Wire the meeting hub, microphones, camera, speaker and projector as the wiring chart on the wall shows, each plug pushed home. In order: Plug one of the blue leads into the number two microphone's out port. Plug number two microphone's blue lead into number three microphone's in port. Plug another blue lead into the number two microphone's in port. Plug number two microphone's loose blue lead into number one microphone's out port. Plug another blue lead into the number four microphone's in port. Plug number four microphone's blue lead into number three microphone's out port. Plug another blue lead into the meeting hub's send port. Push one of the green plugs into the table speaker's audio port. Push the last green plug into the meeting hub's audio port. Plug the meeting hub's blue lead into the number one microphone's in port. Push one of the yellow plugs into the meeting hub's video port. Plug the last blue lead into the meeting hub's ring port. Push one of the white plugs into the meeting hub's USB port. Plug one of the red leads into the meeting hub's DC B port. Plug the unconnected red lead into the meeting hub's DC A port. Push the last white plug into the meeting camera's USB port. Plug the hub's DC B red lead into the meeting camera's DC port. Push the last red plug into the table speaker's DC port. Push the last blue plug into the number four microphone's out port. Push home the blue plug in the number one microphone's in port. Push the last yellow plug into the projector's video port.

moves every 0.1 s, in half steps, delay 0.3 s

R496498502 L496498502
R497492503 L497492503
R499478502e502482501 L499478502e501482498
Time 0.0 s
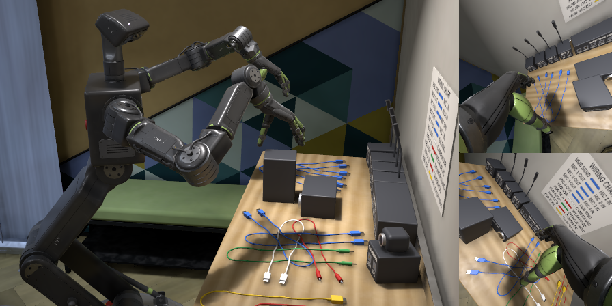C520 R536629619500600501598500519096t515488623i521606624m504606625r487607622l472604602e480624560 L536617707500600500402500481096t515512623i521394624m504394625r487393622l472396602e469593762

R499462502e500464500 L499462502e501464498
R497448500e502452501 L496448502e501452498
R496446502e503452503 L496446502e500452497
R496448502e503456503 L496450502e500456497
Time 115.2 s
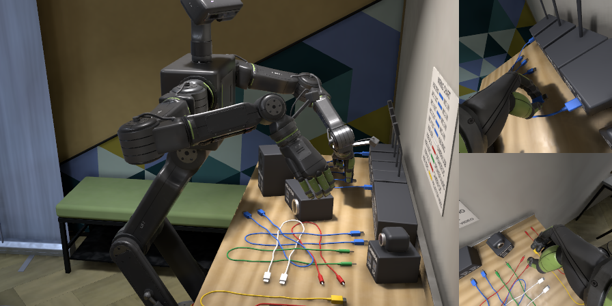C520 R556628539538584539542522412019t515530625i521564625m504564625r488565622l473567609e453596523 L606689687511599501480504402009t515465624i523441625m507441625r490458556l478458551e570615726

hold
hold
L514498499498498499500
L530498496498496499500
L539496494500494500500
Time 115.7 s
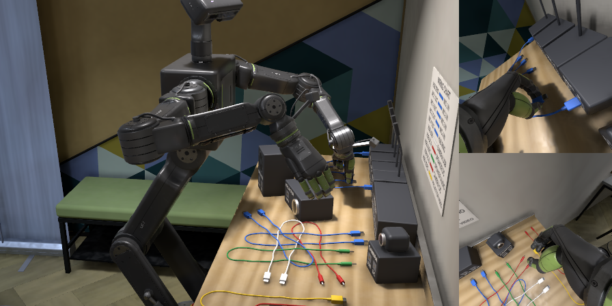C520 R556628539538584539542522412019t515530625i521564625m504564625r488565622l473567609e453596523 L606689686511599501480503402009t515465624i523441625m507441625r490458556l478458551e570615726

L542496494500492500500
L538496496
L527498497
L514498499
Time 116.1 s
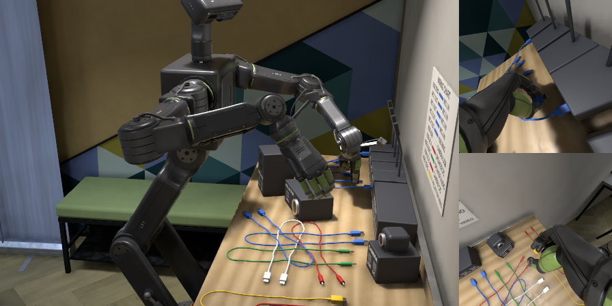C520 R556628539538584539542522412019t515530625i521564625m504564625r488565622l473567609e453596523 L612689685511599501483503401009t514465624i523441625m507441625r490458556l478458551e570615723

hold
hold
hold
hold
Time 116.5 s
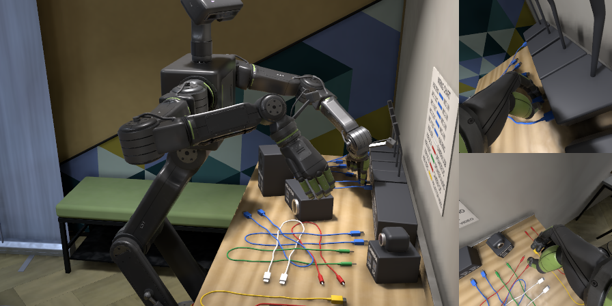C520 R556628539538584539542522412019t515530625i521564625m504564625r488565622l473567609e453596523 L618689684511599501485503401009t515465624i523441625m507441625r490458556l478458551e571615718

Lt508452467m498528482r500499499
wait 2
L499500504m499527483
hold
L497498503
hold
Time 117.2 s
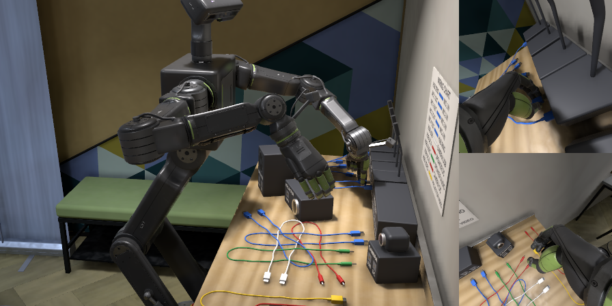C520 R556628539538584539542522412019t515530625i521564625m504564625r488565622l473567609e453596523 L618689684511599501485503401009t514465624i523441625m505441625r490457556l478458551e571615718

L499498502
L503498500
L505496497
L507496498
L506498500
